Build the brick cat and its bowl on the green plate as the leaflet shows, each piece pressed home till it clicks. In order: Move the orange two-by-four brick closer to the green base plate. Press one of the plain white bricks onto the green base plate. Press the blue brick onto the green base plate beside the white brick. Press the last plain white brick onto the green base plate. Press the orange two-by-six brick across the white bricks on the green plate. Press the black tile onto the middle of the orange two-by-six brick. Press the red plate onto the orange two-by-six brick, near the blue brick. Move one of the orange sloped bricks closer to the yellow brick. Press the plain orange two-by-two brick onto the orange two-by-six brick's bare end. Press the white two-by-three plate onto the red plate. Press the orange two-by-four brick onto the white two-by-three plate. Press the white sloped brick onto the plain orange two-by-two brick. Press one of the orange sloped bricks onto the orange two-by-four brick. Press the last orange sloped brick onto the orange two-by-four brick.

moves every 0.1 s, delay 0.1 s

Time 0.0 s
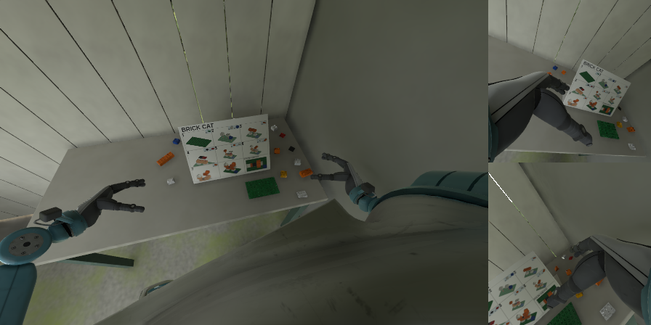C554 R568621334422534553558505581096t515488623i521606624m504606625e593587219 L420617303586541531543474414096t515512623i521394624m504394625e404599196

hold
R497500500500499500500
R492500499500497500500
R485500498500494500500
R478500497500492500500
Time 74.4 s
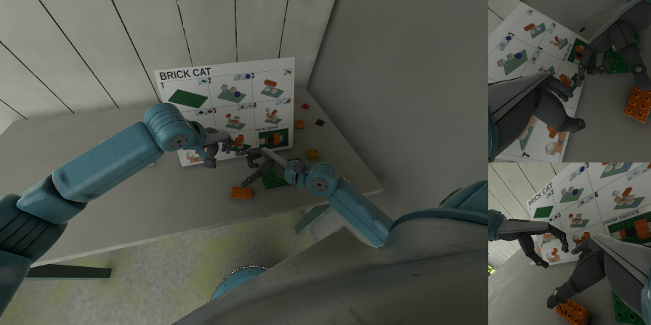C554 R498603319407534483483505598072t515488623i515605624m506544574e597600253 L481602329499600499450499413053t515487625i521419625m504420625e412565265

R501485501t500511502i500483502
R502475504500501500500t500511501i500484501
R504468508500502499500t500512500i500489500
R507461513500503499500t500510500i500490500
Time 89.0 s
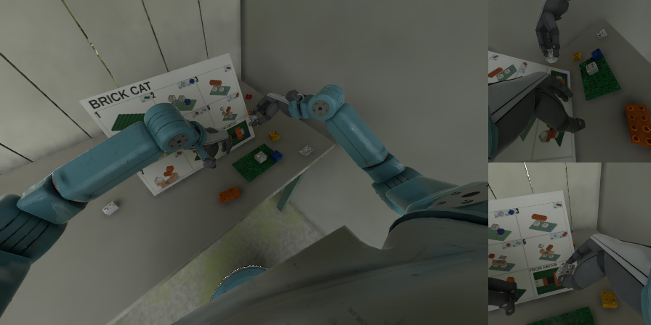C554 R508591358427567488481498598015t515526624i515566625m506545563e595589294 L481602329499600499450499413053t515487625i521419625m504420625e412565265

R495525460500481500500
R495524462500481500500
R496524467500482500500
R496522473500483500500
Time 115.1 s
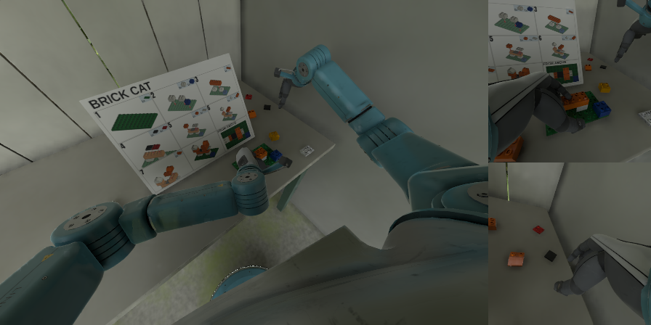C554 R537599400479598502514501599034t515513624i515581626m506543574e584572316 L513607329550574545565502424034t515487624i514419625m506456574e436578266

hold
hold
Li498500500
Li499500500
hold
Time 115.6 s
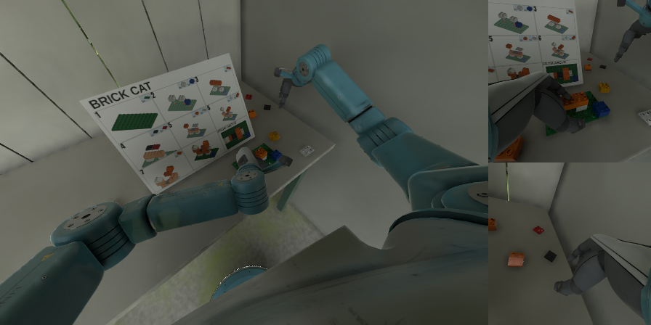C554 R537599400479598503514501599034t515513624i515581626m506543574e584572316 L513607329551574544565501424035t515487624i513419626m506456574e436578266

Rt500498501i500503501 L500502500
Rt500490501i499512501 Li500501500
Rt500482500i500520499
Rt500479498i500520497 Li501501499
Rt501484497
Rt500491498 Li501501500
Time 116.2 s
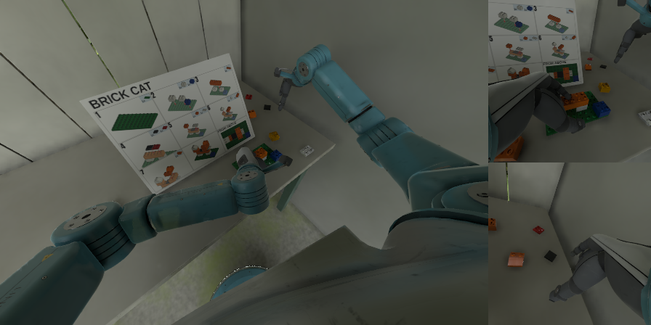C554 R537599400479598502514501599064t515494624i515602625m506543574e584572316 L513607329551574544565501424034t515487624i514419625m506456574e436578266

hold
hold
L500501500i501501500
hold
hold
Li500501500
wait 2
R500496501t500507502i500491502 L498495501
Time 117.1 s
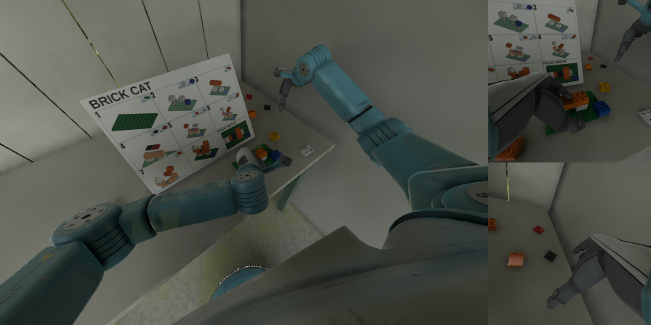C554 R537599400479598502514501599072t515488623i515605624m506543574e584572316 L513608329551574544565500424034t515487624i515420625m506456574e436578266

R499493502t500513502i500486502 L495488503
R496498508t500515500i500484496 L486483504e487490504
R493508514t500511498i500488492 L477481503i500499500
R491518518t500508493i500489485 L466480500
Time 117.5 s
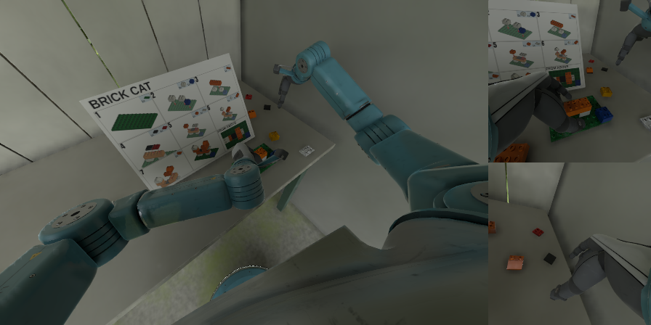C554 R536598403479598502514501599049t515501624i515588623m506543574e582571318 L509602330551574544565500424034t515487624i515420625m506456574e434576267

R491523518t500510487i501489486 L458480495500501500500e459490492
R492526517t501511485i500496493 L453481491e454489487
R492526516t500506490i501497496 L451482488500501500500e453489482
R493525514t500505494 L451482485500501500500e453489477
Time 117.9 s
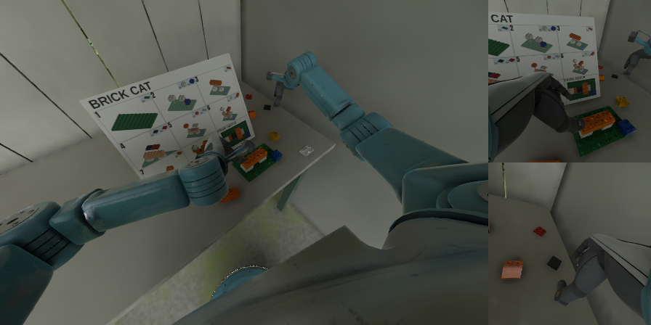C554 R533608410479598502514501599031t516514611i516578609m506543574e574571320 L491594327551574543564500423034t515487624i515420625m506456574e417572264

R494523513t499500500i500499499 L452484483500502500500e454488472
R496521510t501506498i501495498m500500498 L452485482e455487468
R497517507t501501499i500499500m500500501 L452485480500502499500e457486463
R498513504t501504499i501495499m500500499 L453486479e459485458
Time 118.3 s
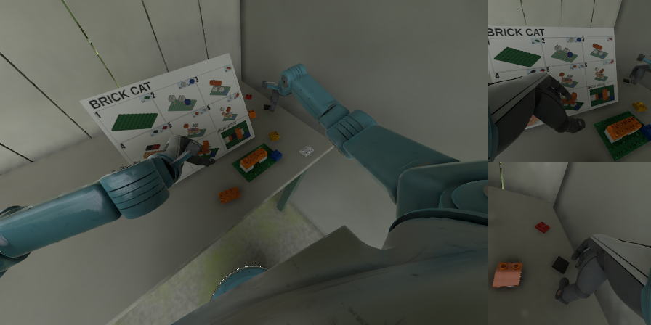C554 R531617415479598502514501599026t516518608i516574607m506543573e566571322 L470587320552574543563500422034t515487624i515420625m506456574e398567252

R499508502t500499499i499502501m500500501 L453486478500502500500e462482453
R500504501i500502501 L453486477500502500500e465480448
L454487476500502499500e469478444
Ri500501500 L454488475500503499500e475476439
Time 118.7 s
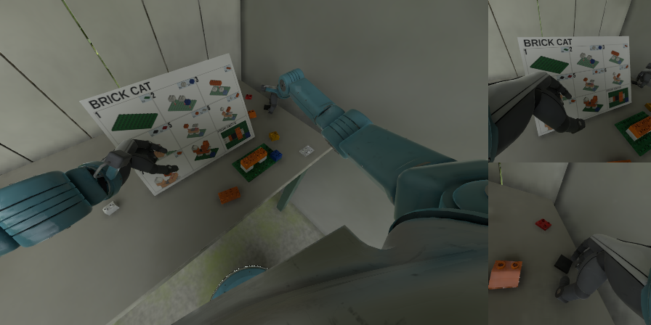C554 R530621416479598502514501599026t516518606i516575608m506543574e563571323 L450581310554573541560500420034t515487624i515420625m506456574e381559232

L454487475e481474436
L454487474500502500500e488472435
L455488472500503500500
L455489472500503499500
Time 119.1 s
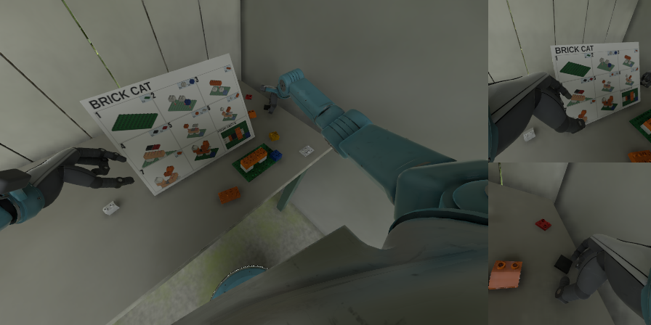C554 R530621416479598502514501599027t516518606i516575608m506543574e563571323 L430575299556573539557500418034t515487624i515420625m506456574e373548206

L455489471500502499500
L456489469
L457489469500502500500
L458489468
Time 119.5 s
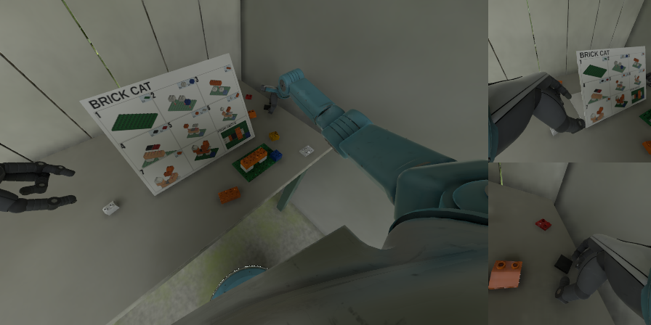C554 R530621416479598502514501599027t516518606i516575608m506543574e563571323 L412570286558572538555500416034t515487624i515420625m506456574e376537179

L459490467500502499500
L460490465e521491466
L462490464500502500500
L466491465500502500500
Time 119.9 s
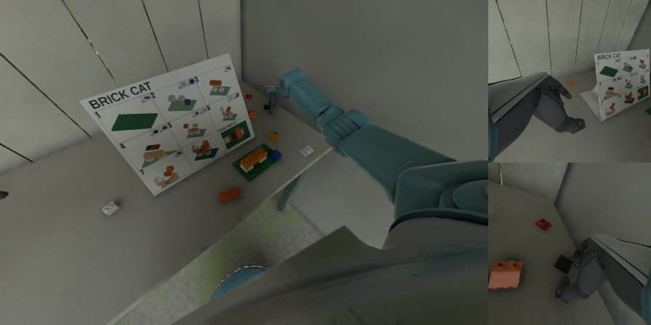C554 R530621416479598502514501599027t516518606i516575608m506543574e563571322 L394566271559571537554500416034t515487624i515420625m506456574e385530162

L470493466
L475495468500502500500
L480497470
L486499474
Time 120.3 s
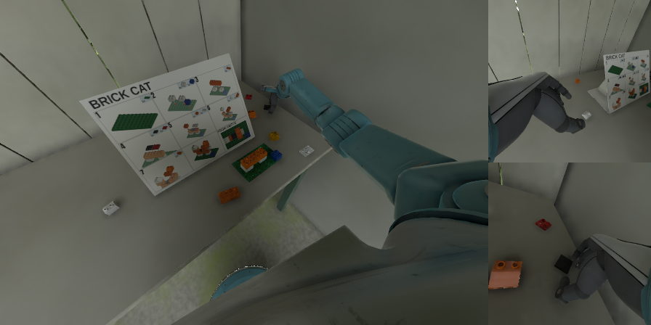C554 R530621416479598502514501599027t516518606i516575608m506543574e563571323 L382563257560571536552500414034t515487624i515420625m506456574e392531153

L492500478
L497503484499501499500
L500504490
L500503495
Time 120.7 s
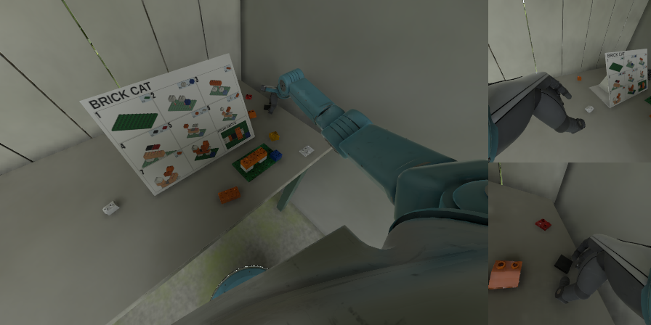C554 R530621416479598502514501599027t516518606i516575608m506543574e563571323 L379563248561571535551499414034t515487624i515420625m506456574e397531148

hold
hold
hold
R498501502
R496502504501501501500
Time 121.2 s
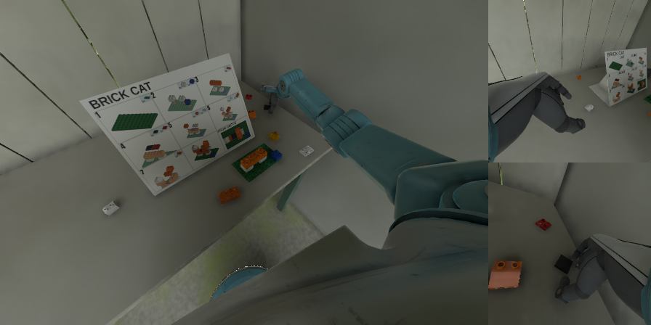C554 R530621416479598502514501599027t516518606i516575608m506543574e563571322 L379564247561571535551499414034t515487624i515420625m506456574e397531147

R494504506
R495506507
R496507505
R498506502
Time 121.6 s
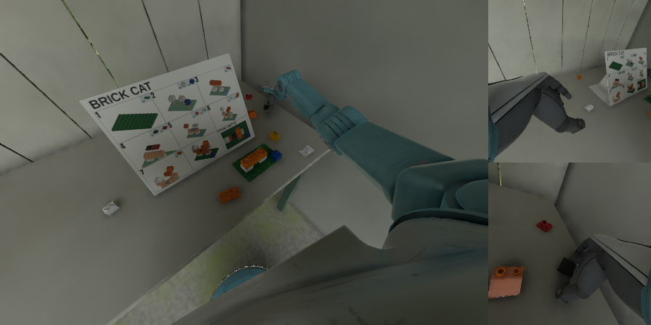C554 R528622418478597503515500599027t516518606i516575608m506543574e558569324 L379564247561571535551499414034t515487624i515420625m506456574e397531147

hold
Rt501500500
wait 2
Rt501504500i501495500
hold
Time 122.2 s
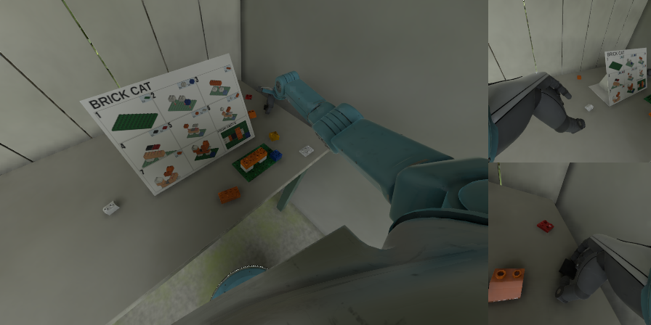C554 R527623419478597504515500599026t516518606i516575607m506543574e557568324 L379564247561571535551499414034t515487624i515420625m506456574e397531148

Ri500495500
Rt500503500i500495500
Ri500495500
Ri501495500
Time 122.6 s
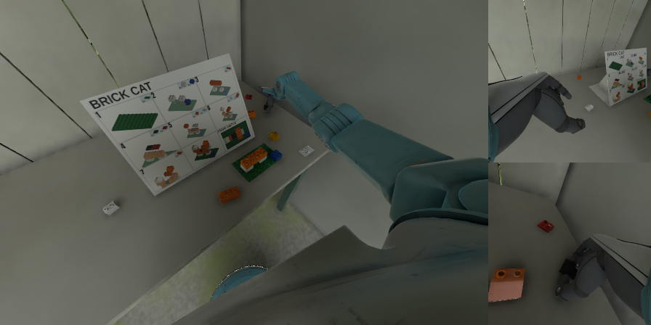C554 R527623419478597503515500599020t517521606i517570607m506543574e557568324 L379564247561571535551499414034t515487624i515420625m506456574e397531148

Rt500504501i500495501
Rt500500501i500500501
Rt500503499i501497498m500500499
Rt500508498i501493496m500500497
Rt501510497i502490495
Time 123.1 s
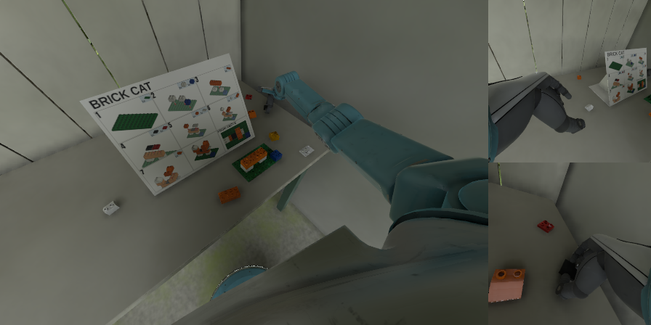C554 R527623419478597504515500599016t517523606i518566608m506543574e557568324 L379564247561571535551499414034t515487624i515420625m506456574e397531148

Rt500509497m500500497
Rt500510496i502488495m500500497
Rm500500497
Rm500500497
hold
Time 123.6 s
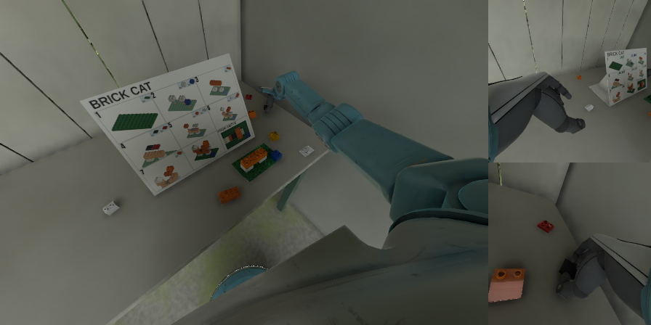C554 R527623419478597504515500599016t518525606i517567608m506544569e557568324 L379564247561571535551499414034t515487624i515420625m506456574e397531148

Rm500500497
R501500500
R501494499m500500497
R500486494500499500500t500508497i502489496m500501497
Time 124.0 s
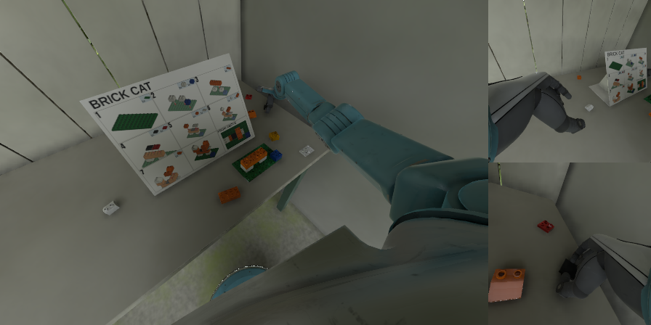C554 R527623419478597503515500599016t518525607i517567608m506544566e557568324 L379564247561571535551499414034t515487624i515420625m506456574e397531147

R497479487500497500500t499505498i501492497
R495479475500494500500t499503498i501493497
R492480463500491500500t499505498i501492497m500501499
R490483453500488500500t500506497i502491496
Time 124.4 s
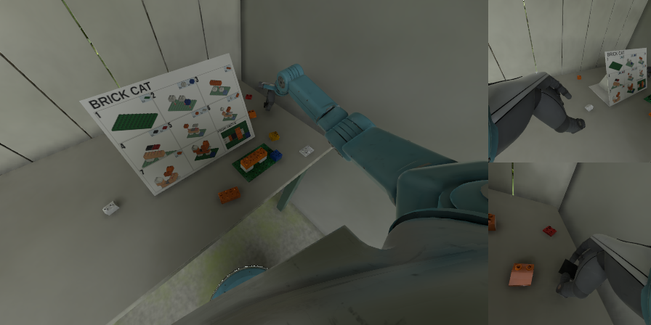C554 R526614411478598503509499600016t517525607i517566608m506545563e566572321 L379564247561571535551499414034t515487624i515420625m506456574e397531147

R488487449499486500500t500507497i502490496
R488490447499484500500t500508496i502489495
R488492447499483500500t500509496i502488495e532504484
R488494446499484500500t500510495i502488494e529501485
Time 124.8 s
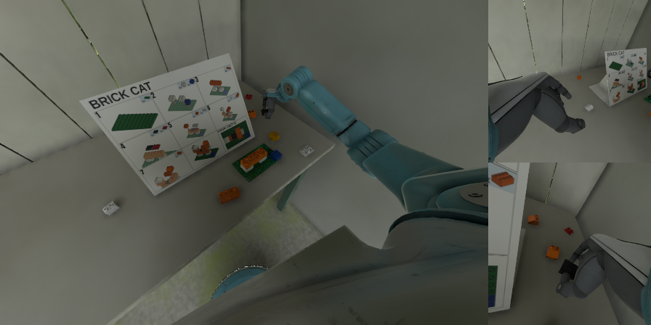C554 R521609389479598499488499599016t517525607i518566608m506545562e581579314 L379564247561571535551499414034t515487624i515420625m506456574e397531147

R487495446499484500500
R487496446499483500500
R488497446499483499500
R488498448499484499500
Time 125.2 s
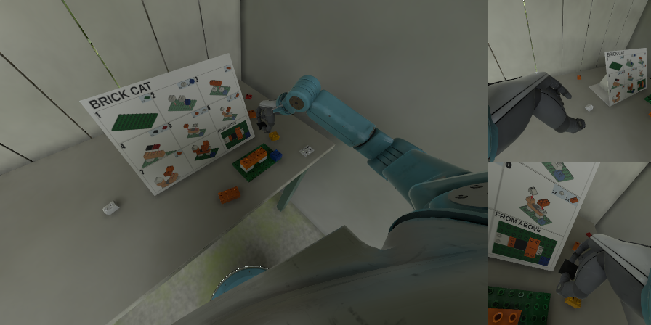C554 R516607366480598494465499594016t517525607i518566608m506545562e592579307 L379564247561571535551499414034t515487624i515420625m506456574e397531147

R488499451499484500500
R489500456499485500500
R491501461499487500500
R492503467499489500500t500508496i502490495
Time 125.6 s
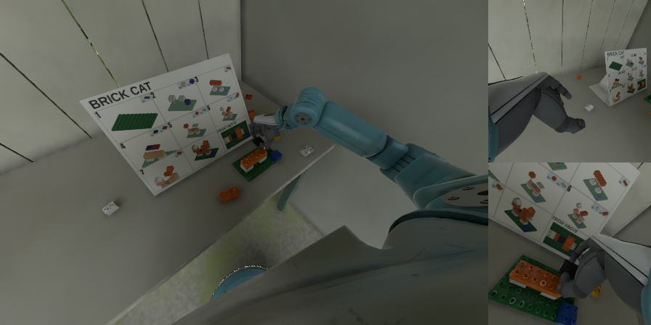C554 R511606346483598490445500584016t517525607i518566608m506545562e597579303 L379564247561571535551499414034t515487624i515420625m506456574e397531147

R494504474499492500500t499505497i501493497
R496504482500495500500t499504497
R497506489500497500500
R498505494
